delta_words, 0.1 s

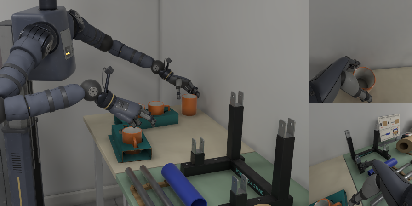R -57 560 1480, 28 74 60, 90 0 -43, 96, tips 15 -13 123, 24 106 124, 7 106 125, -10 41 66, -21 39 60. L 174 680 2136, 30 71 -64, -90 0 -43, 96, tips 15 9 124, 21 -103 125, 4 -104 125, -13 -104 122, -28 -103 103. Base. Camera 1622, 0 32 95, 100 0 0

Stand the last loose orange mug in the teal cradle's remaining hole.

R right 0 close 1t500500500m500500500r500500500l500500500 L right 3 down 6 near 5 tipaway 0 close 24t500485501i500511500m500512500r500511500l500507504 B500500500
